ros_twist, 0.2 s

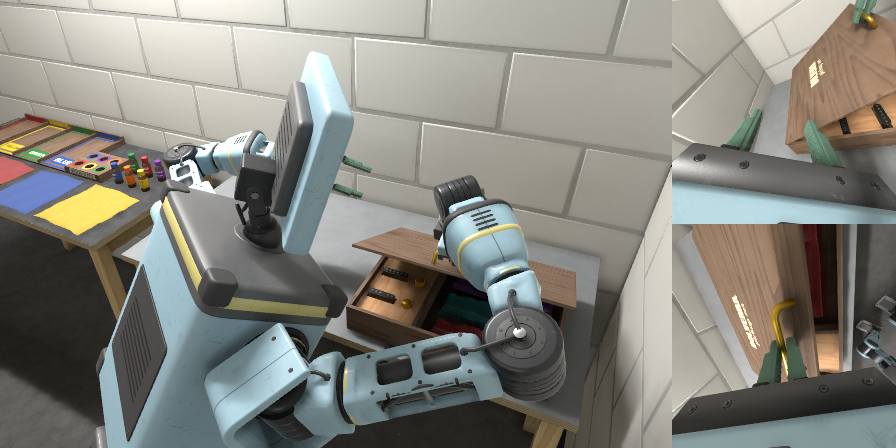R 522 -83 251, 31 23 -92, -75 -53 -39, 9. L 489 267 275, 74 -58 -32, -62 -44 -64, 60. Base. Camera -53 -690 891, 36 75 -56, 89 -45 -3

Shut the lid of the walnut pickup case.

right_twist: {linear: {x: -0.037, y: -0.028, z: -0.079}, angular: {x: 0.03, y: -0.02, z: 0.02}}
right_gripper: {position: 0.007}
left_twist: {linear: {x: 0.000, y: 0.000, z: 0.000}, angular: {x: 0.00, y: 0.00, z: 0.00}}
left_gripper: {position: 0.060}
cmd_vel: {linear: {x: 0.000, y: 0.000}, angular: {z: 0.00}}
